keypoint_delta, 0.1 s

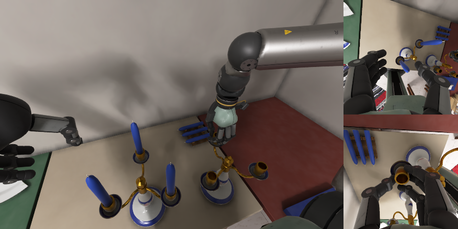R 158 412 352, -1 100 -1, 45 0 -89, 22, tips 0 -17 144, 23 16 146, 0 22 146, -23 -2 142. L -214 219 155, 1 94 34, 89 -17 42, 64, tips 0 42 145, 23 -40 147, 0 -40 147, -23 -40 147. Base. Camera 620, 0 66 75, 100 0 0

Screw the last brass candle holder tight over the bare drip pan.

R500500503519500488481500509t500523489i500486495m500483495r500498499 L500500499504499503496501499t500500500i500500500m500500500r500501500
